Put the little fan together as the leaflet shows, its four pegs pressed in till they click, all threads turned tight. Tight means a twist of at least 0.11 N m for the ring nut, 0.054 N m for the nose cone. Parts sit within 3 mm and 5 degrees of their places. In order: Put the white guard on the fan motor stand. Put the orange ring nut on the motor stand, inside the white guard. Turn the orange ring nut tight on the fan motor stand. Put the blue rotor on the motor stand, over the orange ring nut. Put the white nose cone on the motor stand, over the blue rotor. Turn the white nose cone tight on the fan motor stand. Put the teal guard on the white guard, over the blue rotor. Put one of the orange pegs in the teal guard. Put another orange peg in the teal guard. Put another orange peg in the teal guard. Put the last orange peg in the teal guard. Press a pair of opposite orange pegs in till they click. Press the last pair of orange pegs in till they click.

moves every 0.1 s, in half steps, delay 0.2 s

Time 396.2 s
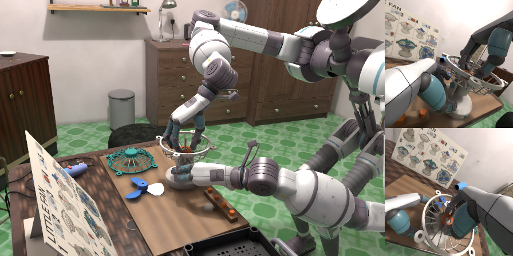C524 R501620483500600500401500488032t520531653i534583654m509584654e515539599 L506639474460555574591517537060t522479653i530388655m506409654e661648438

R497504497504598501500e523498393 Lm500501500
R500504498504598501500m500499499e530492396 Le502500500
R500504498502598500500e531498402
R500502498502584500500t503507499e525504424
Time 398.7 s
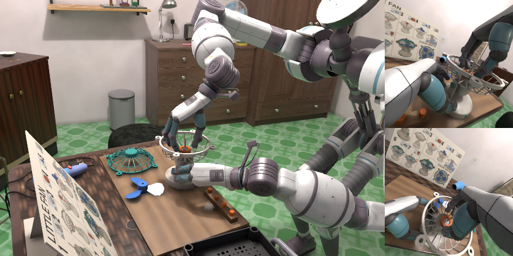C524 R501618483499600502418500443044t521526653i534590654m509590655e517528606 L506639473460554574591517537061t522479653i530388655m507408654e662648438

R498502500499422496500
R496498499498430499500e498510533
R498500500498438499500
R496500501499440496500 Lt499501500
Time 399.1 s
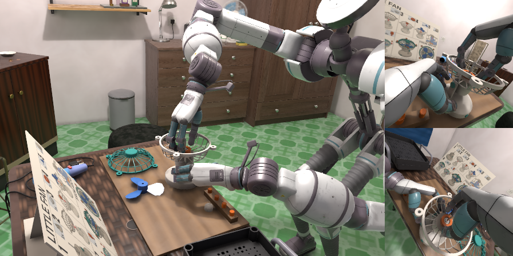C524 R501618483498600501458501409044t521526653i534590654m509590655e516530616 L506639473460554574591517537062t522480653i530388655m507408654e662648438

R498502500499440496500e490542511
R498502499499440496500
R500500500500442498500 Lt499501500
R498500500500440498500e487570489
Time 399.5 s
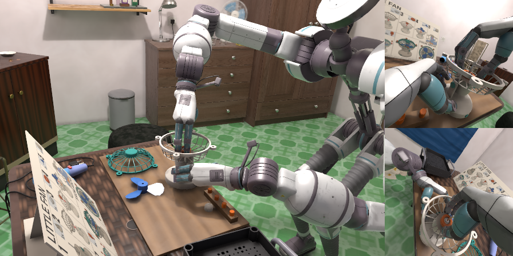C524 R501618483499600501493501400044t521526653i534590654m509590655e514538619 L506639473460555574591517537062t521481653i530388655m507408654e661648438

R498502499500432498500
R500502498501424498500e491568457
R500504498501416498500e494558434 Lt500501500
R500500498501406498500
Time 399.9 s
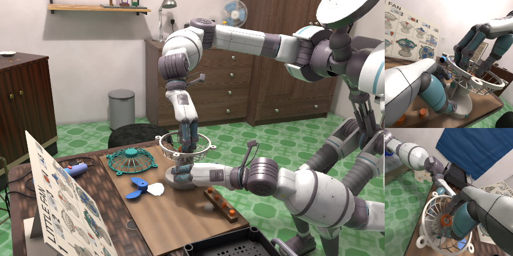C524 R501618483499600500540501408044t521526653i534590654m509590655e512552615 L506639473460555574591517537062t521481653i530388655m507408654e662648438

R499500496501398498500e505534387
R501502496503394497500 Lt499501500
R501500496504392499500e522506365
R501500498504392499500 Lt499501500
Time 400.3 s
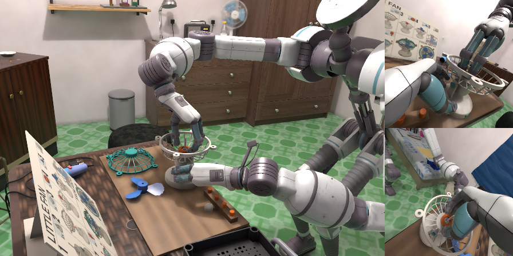C524 R501618483500600499593500463044t521526653i534590654m509590655e513560595 L506639473460555574591517537063t521482653i530388655m507408654e661648438

R501498498504404501500e532488385
R501500498504426501500
R501498498504452501500
Lt499501500
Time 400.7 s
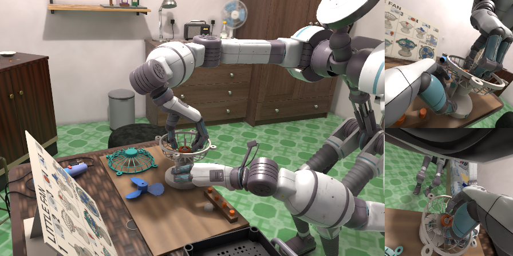C524 R501618483500600499598500519044t521526653i534590654m509590655e518559574 L506639473460554574591517537064t521482653i530388655m507408654e662648438

R500500500502494501500
hold
hold
R500502500502500500500 Lt500501500
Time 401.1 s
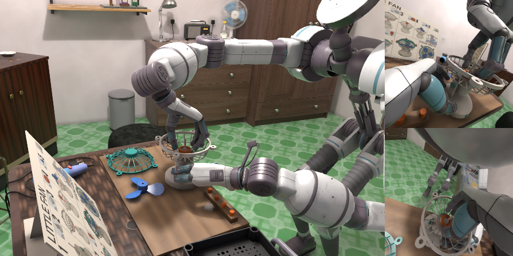C524 R501618483500600500596500529044t521526653i534590654m509590655e519559571 L506639473460555574591517537064t521483653i530388655m507408654e662648438

hold
Lt499502500
hold
R498502500t500505500i500497500m500496500 L500504502
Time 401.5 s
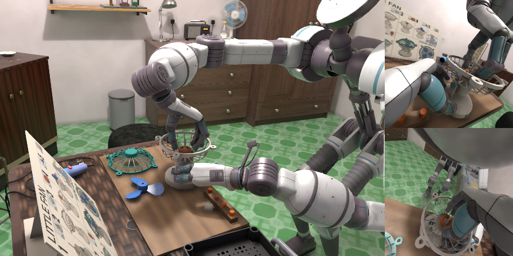C524 R501618483500600501596500529044t521526653i534590654m509590655e519559570 L506639473460554574591517537065t520484653i530388655m507408654e662648438

R498508499t500507500i500496500m500495500 L500500502
R496512499i500496500m500495500 L499498504
R498510499500502500500t500505500i500496500m500495500 L496500507500498500500
R498504500500514500500t500499500i500496500m500499500 L495504505500496500500
R500502500500532500500t500502499i500499500m500498499 L497506503
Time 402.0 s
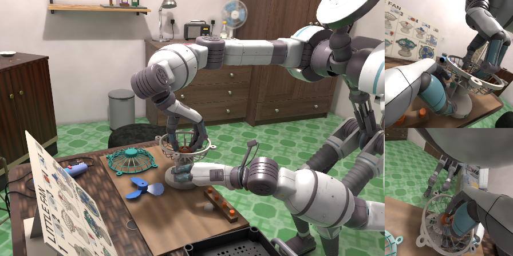C524 R500620483500600501596500528033t521532653i534586655m509585655e520560570 L506639474460555573591517537066t520484653i530388655m507408654e661648438

R498504500500554500500t501507498i500499499m500497498e482502554 L499508502
R496504501500576500500t501508498m500497499
R499502502498592500500i499498500e471500608 Lt499501500
R499502502498598500500i499497500
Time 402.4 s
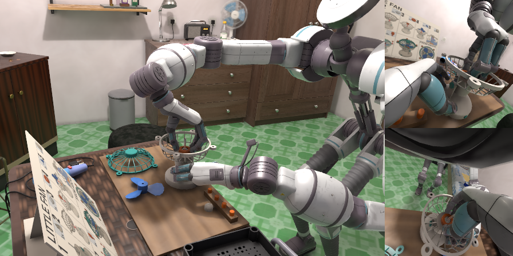C524 R500620483500600502600501494032t522533653i534586654m509584654e516561579 L506639474459554573591517539066t521485653i530388655m507408654e661649439

R499502502496598499500e479490623
R500504502496598499500
R500502502496598499500e492470611
R500502502496594501500
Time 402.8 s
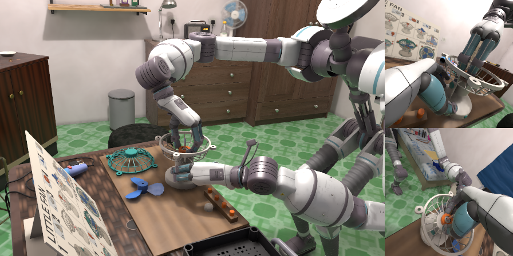C524 R500620483500600502573502432032t522533653i533586655m509584654e512558602 L506639474459554573591517539066t521485653i530388655m507408654e661649438

R500502500496586501500e504446573
R502502500496576501500
R502502500498568500500e512428532 Le500504502
R500502500498564500500
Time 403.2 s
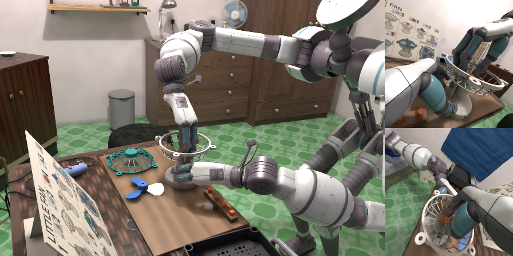C524 R501620483500600502521502402032t521532653i533585655m509584654e512548617 L506639474459554573591517539067t521485653i530388655m507408654e661649438

R500502500498562500500e516418500
R500502500498558500500
R501502498499558502500e508466490
R501506498500562502500e497512495
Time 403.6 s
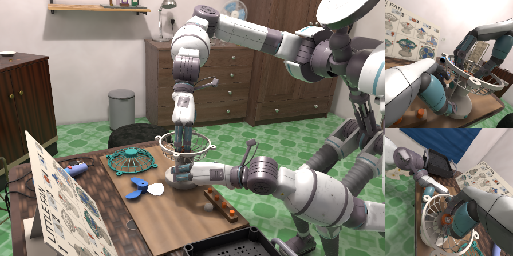C524 R501620483501600501472501404032t521532653i533585655m509584654e515532618 L506639474459554573591517539067t521485653i530388655m507408654e661649439

R500504498500568502500e489544497
R500504498500574502500e486560483
R500504498500584502500
R499504496500594502500
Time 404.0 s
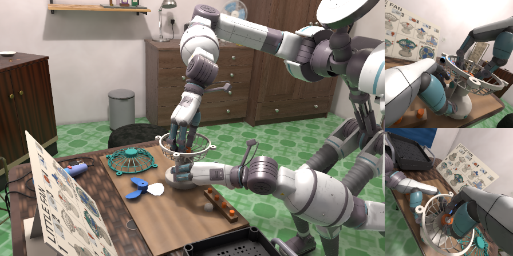C524 R501620483501600501435501424032t521532653i533585655m509584654e514539616 L506639474459555573591517539067t521486653i530388655m507408654e661649439

R499502496501598504500
R499504496503598503500e508494397
R499504496503598503500
R499502496502598501500e518488389
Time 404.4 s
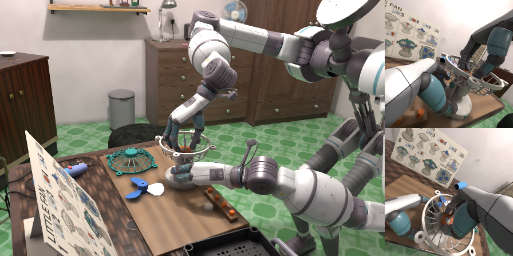C524 R501620483501600500401501489032t521532653i533585654m509584654e514540602 L506639474459555573591517539067t521486653i530388655m507408654e661649439

R497504497502598501500e522492390
R497502497504598501500e526494395 Lt499501500
R497504497504598501500t502505500i500499500e528496396
R497504497504592501500e530496410 Lt500501500
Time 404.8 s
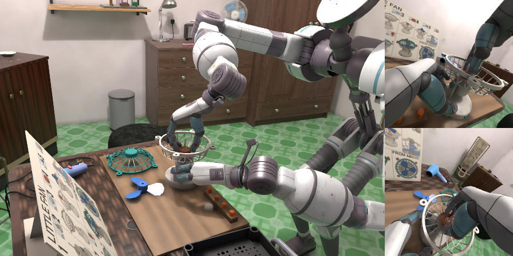C524 R501620483501600499412501547032t520533653i533585654m509584654e518539582 L506639474459554573591517539067t521486653i530388655m507408654e661649439

R497502497504576501500e529488427 Le500500502
R498504499504554499500t503505499e522494447
R498504499502528500500
hold
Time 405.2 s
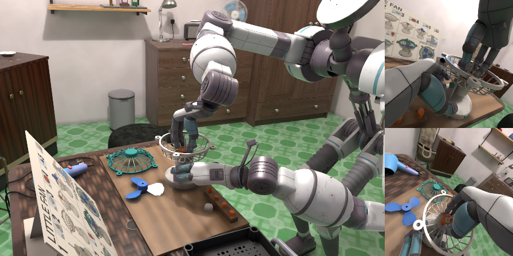C524 R501620483501600500451500587032t521533653i533585655m509584654e523537568 L506639474458554573591517539068t521486653i530388655m508408654e661649439

hold
R498502499
R498502499502496500500t501502500i500499500m500499500
R498498500500478500500t500499500i500501500m500501500
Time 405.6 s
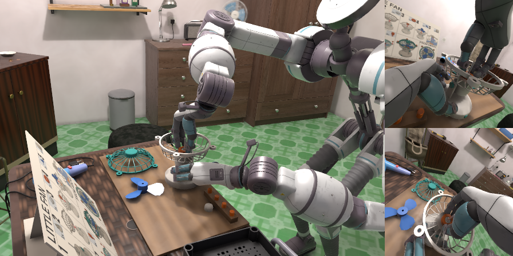C524 R501620483500600500452500588032t521533653i533585655m509584654e524537567 L506639474458555573591517539068t521486653i530388655m508408654e661649439

R500496500500456500500
R498492500500428500500t500499500i500501500m500501500e490466550
R500492502500408500500t500498500i500502500m500502500e487458571
R500492502500396500500t500495500i500504500m500504500e483460591
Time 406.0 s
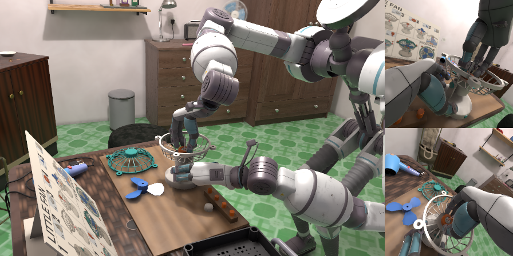C524 R501619482500600501429500571034t521532653i533586655m509585654e522534572 L506639474458554573591517539068t521487653i530388655m508408654e661649439

R501498504500394500500t500495500m500504500e480476602
R499500502500394500500t500496500e479488608
R499500502498394499500e481498614
R499500502498392499500
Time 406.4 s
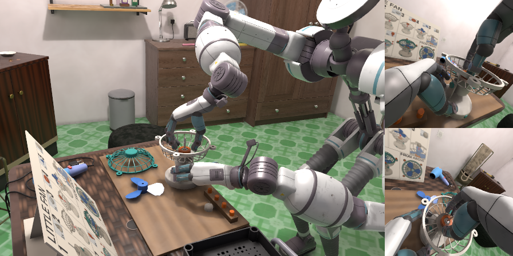C524 R501618483499600502400499505042t521527653i533590655m509590654e519528591 L506639474458554573591517539068t521487653i530388655m508408654e661649439

R499500502498394499500e485518609 Lt499501500
R499500502498404499500
R499500502498414499500e498504566 Lt498501500
R499502502499424496500
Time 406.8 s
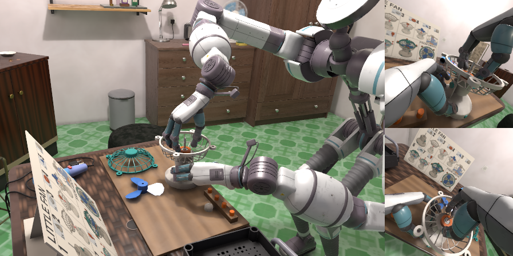C524 R501618483499600502422500437043t521526653i533590655m509590655e516530611 L505639474458555573591517539069t521487653i530388655m507408654e661649439

R496498499498432499500e499508537
R496502499498436499500
R496502501500438498500
R496500501499440496500e492536510
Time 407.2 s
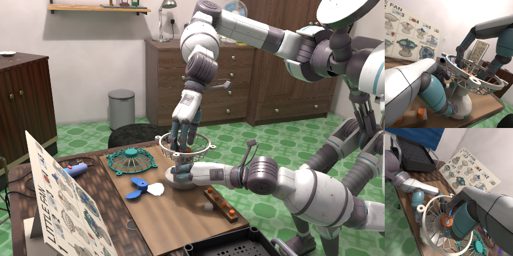C524 R501618483498600501468500405043t521526653i533590655m509590655e515532618 L506639474458554573591517539069t520488654i530388655m507408654e661649439

R496500499499442496500
R496500499500442498500
R496500499500438498500e487572489
R498502500500432498500 Lt500501500
